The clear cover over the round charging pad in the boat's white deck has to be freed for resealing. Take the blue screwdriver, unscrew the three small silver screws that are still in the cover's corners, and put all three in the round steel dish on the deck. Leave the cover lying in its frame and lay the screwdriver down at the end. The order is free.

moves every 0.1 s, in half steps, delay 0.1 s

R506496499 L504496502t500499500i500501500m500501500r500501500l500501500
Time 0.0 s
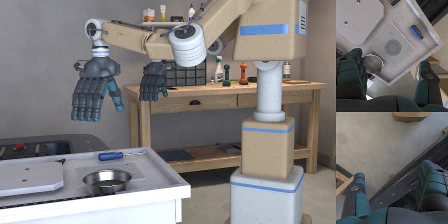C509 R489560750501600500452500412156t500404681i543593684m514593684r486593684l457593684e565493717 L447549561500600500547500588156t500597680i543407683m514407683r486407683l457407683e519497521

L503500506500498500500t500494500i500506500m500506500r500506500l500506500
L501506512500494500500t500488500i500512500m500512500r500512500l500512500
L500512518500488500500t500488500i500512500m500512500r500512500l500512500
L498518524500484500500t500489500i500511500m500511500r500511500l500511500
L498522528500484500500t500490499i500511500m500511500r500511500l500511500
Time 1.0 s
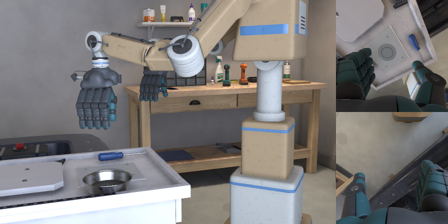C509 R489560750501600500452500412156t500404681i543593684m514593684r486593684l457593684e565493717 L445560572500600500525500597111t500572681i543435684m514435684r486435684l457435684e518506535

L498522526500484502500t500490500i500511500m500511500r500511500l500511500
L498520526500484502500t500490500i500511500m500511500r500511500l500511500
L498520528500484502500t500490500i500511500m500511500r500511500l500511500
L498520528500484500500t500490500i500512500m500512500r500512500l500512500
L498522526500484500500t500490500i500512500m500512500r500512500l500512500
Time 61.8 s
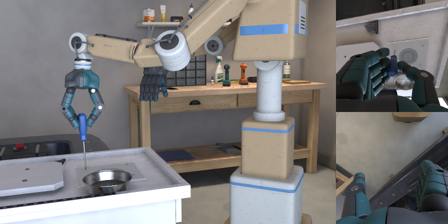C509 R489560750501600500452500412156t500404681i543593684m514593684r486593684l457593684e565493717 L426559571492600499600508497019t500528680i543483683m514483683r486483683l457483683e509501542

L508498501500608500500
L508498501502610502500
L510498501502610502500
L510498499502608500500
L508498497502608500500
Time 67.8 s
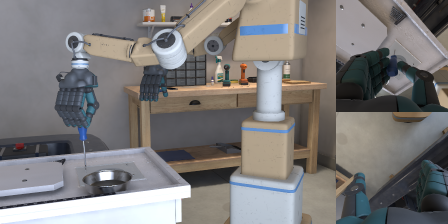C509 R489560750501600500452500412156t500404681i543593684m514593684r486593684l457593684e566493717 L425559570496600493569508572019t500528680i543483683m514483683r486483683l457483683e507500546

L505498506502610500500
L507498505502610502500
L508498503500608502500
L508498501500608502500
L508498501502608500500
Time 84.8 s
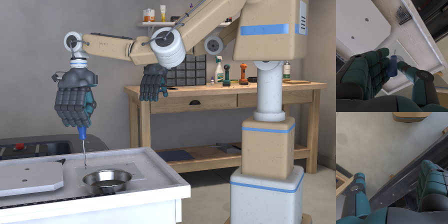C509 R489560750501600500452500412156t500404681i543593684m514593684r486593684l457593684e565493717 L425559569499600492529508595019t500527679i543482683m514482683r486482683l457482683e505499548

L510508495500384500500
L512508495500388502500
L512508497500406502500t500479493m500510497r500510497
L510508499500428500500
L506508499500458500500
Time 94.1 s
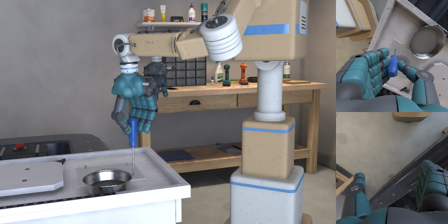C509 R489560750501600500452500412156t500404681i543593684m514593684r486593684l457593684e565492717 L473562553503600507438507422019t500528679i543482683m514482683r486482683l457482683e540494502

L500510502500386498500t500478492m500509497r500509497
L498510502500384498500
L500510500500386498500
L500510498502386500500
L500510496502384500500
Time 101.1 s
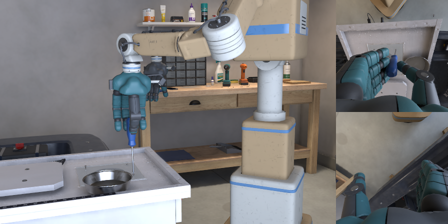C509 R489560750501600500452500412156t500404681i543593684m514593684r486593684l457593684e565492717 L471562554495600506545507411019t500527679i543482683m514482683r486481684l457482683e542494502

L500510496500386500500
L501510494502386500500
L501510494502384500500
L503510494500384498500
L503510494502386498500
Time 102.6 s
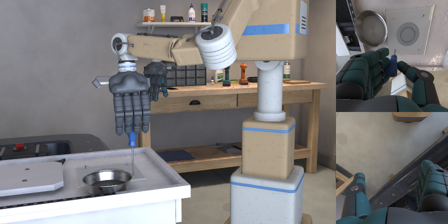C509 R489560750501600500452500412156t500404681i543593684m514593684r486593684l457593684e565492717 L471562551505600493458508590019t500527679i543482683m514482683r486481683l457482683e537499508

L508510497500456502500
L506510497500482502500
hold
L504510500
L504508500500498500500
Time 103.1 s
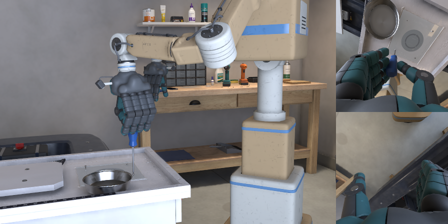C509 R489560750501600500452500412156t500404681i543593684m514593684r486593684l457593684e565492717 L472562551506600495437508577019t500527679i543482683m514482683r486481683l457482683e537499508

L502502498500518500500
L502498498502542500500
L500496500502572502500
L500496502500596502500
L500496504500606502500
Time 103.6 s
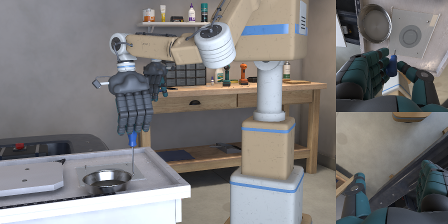C509 R489560750501600500452500412156t500404681i543593684m514593684r486593684l457593684e565493717 L471561550504600493476508597019t500527679i543482683m514482683r486482683l457482683e537499508

L498496504502606502500
L498496504502608502500
L499498506500608502500
L501498506500608500500
L503496508502608500500
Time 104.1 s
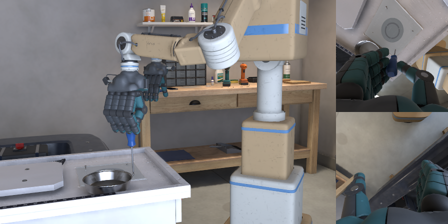C509 R489560750501600500452500412156t500404681i543593684m514593684r486593684l457593684e565493717 L470561552495600493571508570019t500527679i543482683m514482683r486482683l457482683e540499506

L503496506502608500500
L505496506502608500500
L507496505502608500500
L507496505500608502500
L508496505500608502500
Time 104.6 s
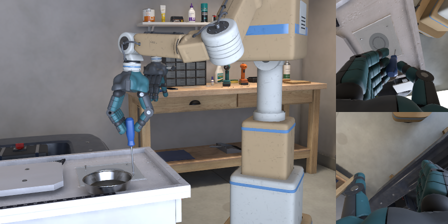C509 R489560750501600500452500412156t500404681i543593684m514593684r486593684l457593684e565493717 L470561553493600501596507473019t500527679i543482683m514482683r486482683l457482683e542495502

L510496503500608500500
L508498501502608500500
L508498499502608500500
L510496497500608500500
L510496497500608500500
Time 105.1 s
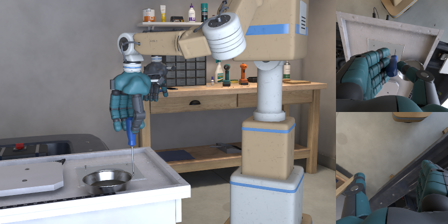C509 R489560750501600500452500412156t500404681i543593684m514593684r486593684l457593684e565493717 L472561554497600507525508403019t500527679i543482683m514482683r486482683l457482683e541492500

L508498497500608500500
L508498495500608500500
L506496495500608500500
L506496495500608502500
L503498494500608502500
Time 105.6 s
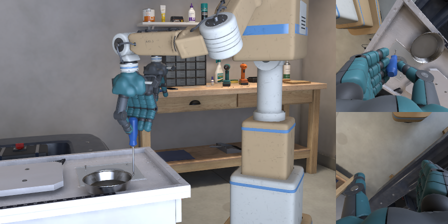C509 R489560750501600500452500412156t500404681i543593684m514593684r486593684l457593684e565493717 L473561553505600507429508430019t500527679i543482683m514482683r486482683l457482683e539493502

L503498494500608500500
L501496494500610500500
L500496496500606502500
L500498496500588502500
L502498498498564502500
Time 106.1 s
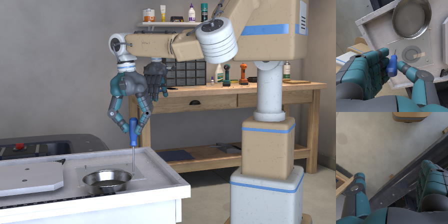C509 R489560750501600500452500412156t500404681i543593684m514593684r486593684l457593684e565493717 L473561551508600500403508523019t500527679i543482683m514482683r486482683l457482683e537496505

L504504500498514500500
L504510502500464500500
L506510501500424500500
L506510501500398500500
L504510504500388500500
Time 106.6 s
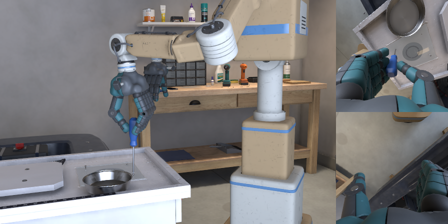C509 R490560750501600500452500412156t500404681i543593684m514593684r486593684l457593684e565492717 L473562552507600501400507504019t500527679i543482683m514482683r486481684l457482683e538495505

L504508504498386500500
L504510504498386498500
L502510504500386498500
L502510502500386500500
L502510500500384500500
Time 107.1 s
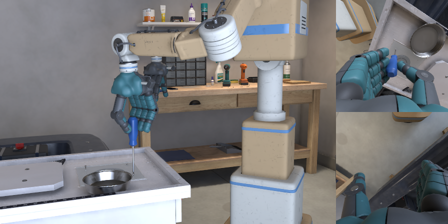C509 R489560750501600500452500412156t500404681i543593684m514593684r486593684l457593684e565492717 L473562554503600507445507417019t500527679i543482683m514482683r486481684l457482683e540493502

L500510500500384498500
L500510500500386498500
L500510500500386498500
L500510498502384498500
L500510496502384500500
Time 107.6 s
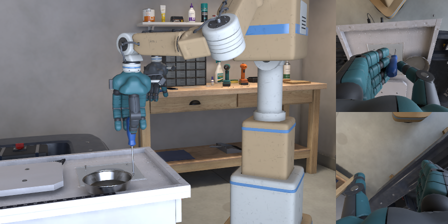C509 R489560750501600500452500412156t500404681i543593684m514593684r486593684l457593684e565492717 L471561554495600506545507411019t500527679i543481683m514482683r486481684l457482683e541494501

L500510496500386500500
L501510494500386498500
L501510494502384498500
L501510494502384500500
L503510494500386500500
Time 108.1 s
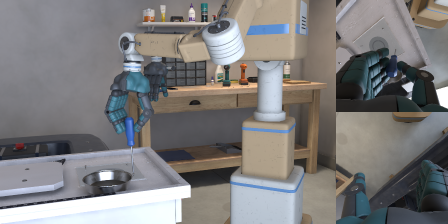C509 R489560750501600500452500412156t500404681i543593684m514593684r486593684l457593684e565492717 L470561553492600499600508495019t500527679i543481684m514482683r486481684l457482683e541497504

L505510493500386500500
L507510493502384500500
L507510493502384500500
L507510493502386500500
L510510495502386500500
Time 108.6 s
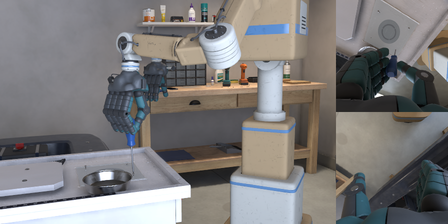C509 R489560750501600500452500412156t500404681i543593684m514593684r486593684l457593684e565492717 L470561551497600492554508583019t500527679i543481684m514482683r486481684l457482683e539500508

L510510495500386500500
L510510497500386500500
L510510499502388500500
L510510497500404500500
L508510499500426500500
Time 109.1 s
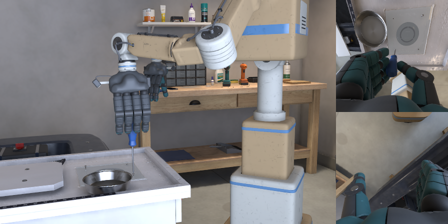C509 R489560750501600500452500412156t500404681i543593684m514593684r486593684l457593684e565492717 L471561551505600493458508590019t500527679i543481684m514482683r486481684l457482683e537499508

L506510499500456500500
hold
hold
L504502498500518502500
L502496498500544502500
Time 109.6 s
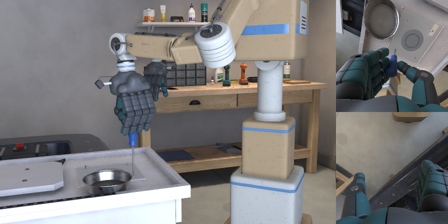C509 R489560750501600500452500412156t500404681i543593684m514593684r486593684l457593684e565492717 L472561551506600495439508579019t500527679i543481684m514482683r486481684l457482683e537498508

L500496500502572502500
L498498502502594502500
L498496504500606502500
L501496506500608502500
L499498506500608502500
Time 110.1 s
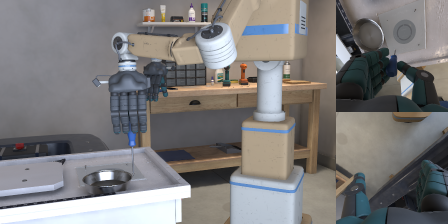C509 R489560750501600500452500412156t500404681i543593684m514593684r486593684l457593684e565493717 L470561551500600492517508598019t500527679i543482683m514482683r486481684l457482683e538499507

L499498506502608502500
L501498506502608500500
L503498506502608500500
L503496506502608500500
L505496506502608502500
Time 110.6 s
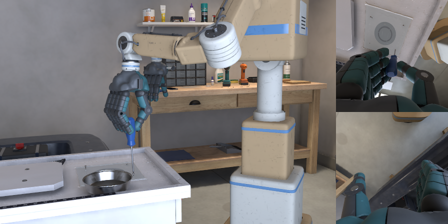C509 R489560750501600500452500412156t500404681i543593684m514593684r486593684l457593684e565493717 L470561552494600496593507535019t500527679i543482683m514482683r486481684l457482683e540497505

L507498505500608502500
L508496505500608500500
L508496505502608500500
L508498503502608500500
L508498501500608500500
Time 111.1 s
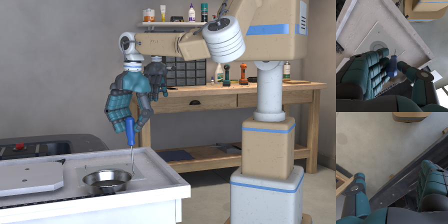C509 R489560750501600500452500412156t500404681i543593684m514593684r486593684l457593684e565493717 L471561554493600504577508437019t500527679i543482683m514482683r486481684l457482683e542493501

L508496499500608500500
L510496497500608500500
L510498497500608500500
L508496497500608500500
L508496495500608500500
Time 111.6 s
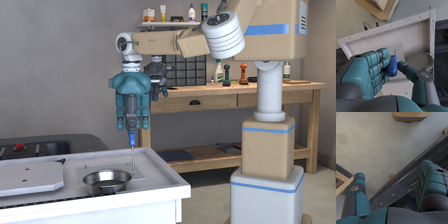C509 R489560750501600500452500412156t500404681i543593684m514593684r486593684l457593684e565493717 L473561554500600508484508402019t500527679i543482683m514482683r486481684l457482683e540492501

L506498495500608500500
L506496495500610500500
L503496494500610502500
L503498494500608502500
L501498494500608500500
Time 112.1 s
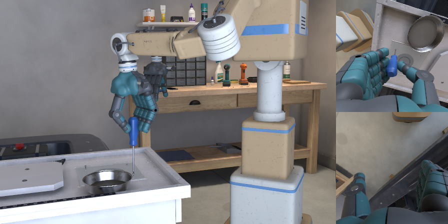C509 R489560750501600500452500412156t500404681i543593684m514593684r486593684l457593684e565493717 L473561552507600504407508465019t500527679i543482683m514482683r486481684l457482683e538494503

L500496496500604500500
L500496496500588502500
L502498496500564502500
L504504500500514500500
L504508502498464500500
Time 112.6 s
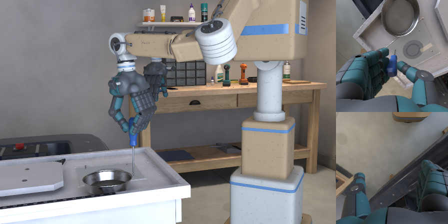C509 R489560750501600500452500412156t500404681i543593684m514593684r486593684l457593684e565493717 L473561551508600499409508541019t500527679i543482683m514482683r486481684l457482683e537496506

L504508504498424500500
L506508503500400500500
L504508504500390500500
L504508502498386500500
L504508504500386498500
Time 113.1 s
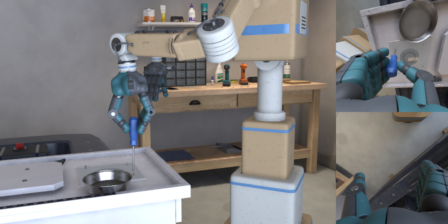C509 R489560750501600500452500412156t500404681i543593684m514593684r486593684l457593684e565492717 L473561553506600504407507464019t500527679i543481684m514482683r486481684l457482683e538494503

L502508504500384498500
L502508502500384500500
L502508502500386500500
L500508502500386498500
L498508500500384498500
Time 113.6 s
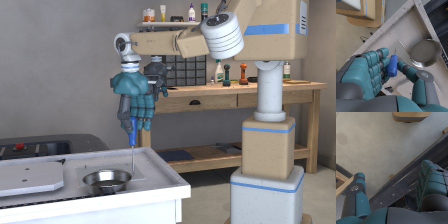C509 R489560750501600500452500412156t500404681i543593684m514593684r486593684l457593684e565492717 L472561554499600508484508402019t500527679i543481684m514482683r486481684l457482683e541492501

L500508500500384498500
L500508498500386498500
L500508496500386498500
L500508496502384500500
L500508496502384500500
